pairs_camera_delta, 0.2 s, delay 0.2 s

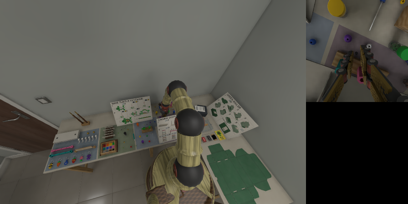R 126 178 1215, 0 61 79, 76 -51 39, 16. Base. Camera 1111, 0 -61 -79

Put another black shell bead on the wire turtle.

position x=-1 y=+1 z=+1 rotation rx=+0.0 ry=-0.1 rz=-0.1 | base forward=+0 left=+0 turn_left=+0.0
